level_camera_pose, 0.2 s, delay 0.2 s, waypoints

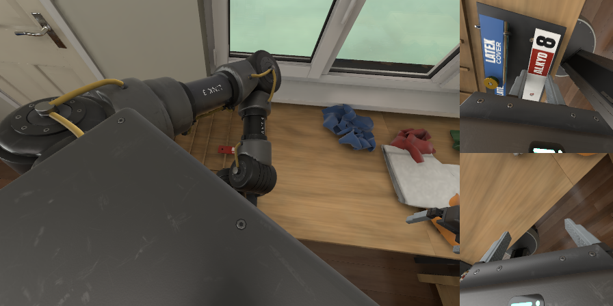R 573 565 62, 0 100 0, 77 0 -64, 110. L 1 650 159, 0 100 0, -12 0 -99, 37. Head 40 60. Camera 1459, 0 87 50, 100 0 0
R643641266500600500577500436110 L500662290500600500488500401037 E500500

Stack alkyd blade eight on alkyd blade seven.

R643641266500600500576500435110 L500663290500600500488500401028 E499500
